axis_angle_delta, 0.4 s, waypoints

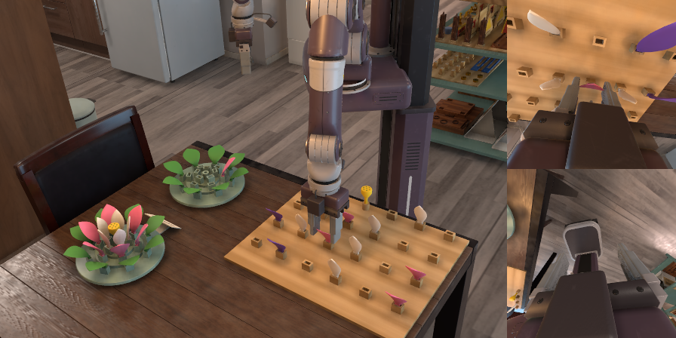R 322 -137 212, 0 0 -100, 0 -100 0, 94. L 143 522 64, -1 0 -100, 79 -61 -1, 43. Base. Camera 239 1498 872, 5 -84 -54, -100 -1 -7

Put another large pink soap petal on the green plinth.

left position: 0.8 -0.7 7.2; rotation: 0.46 0.00 0.89 0.5; gripper: 3.4
base: 0.0 0.0 0.0
